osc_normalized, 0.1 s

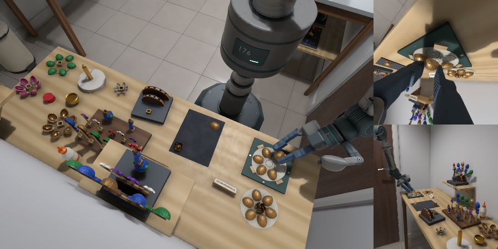R 536 266 52, 58 -50 -65, 70 71 8, 27. Base. Camera 872 79 699, -40 -20 -89, -49 87 3

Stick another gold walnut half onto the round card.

[-0.002, -0.001, -0.017, 0.000, 0.000, 0.000, 0.55, 0.000, 0.000, 0.000]
